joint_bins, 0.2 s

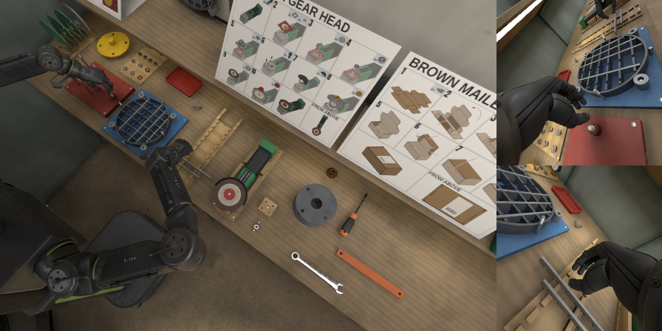R joints 110 48 -115 115 63 -54 65, 535 -143 72, 1 1 -100, 97 24 2, 14, tips 13 26 104, 20 53 105, 6 53 105, -8 34 55, -18 33 50. L joints 106 62 -106 91 116 -52 -32, 563 267 109, 3 -3 -100, -60 80 -4, 14, tips 13 -26 105, 20 -53 106, 5 -53 105, -8 -34 55, -18 -33 50. Torso joints 612. Base. Camera 350 -560 1013, 29 18 -94, 57 -82 2

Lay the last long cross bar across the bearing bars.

130 132 123 132 121 115 152 47 128 128 128 128 128 128 128 128 128 128 128 128 128 128 128 128 128 128 128 128 128 128 45 128 128 128 128 128 128 128 128 128 128 128 128 128 128 128 128 128 128 128
